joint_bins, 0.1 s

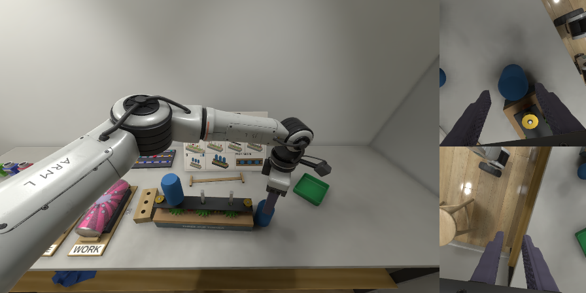R joints 133 84 -95 129 -61 116 -55, 270 -350 329, 0 0 -100, 96 28 0, 30. L joints 97 -9 -104 67 -78 79 -30, 455 -102 133, 0 0 -100, -97 24 0, 72. Torso joints 391. Base. Head 10 38. Camera 155 14 572, 78 13 -61, 17 -99 0

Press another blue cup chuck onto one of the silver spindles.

128 128 128 128 128 128 128 60 126 127 126 127 126 126 128 144 128 128 128 128 128 128
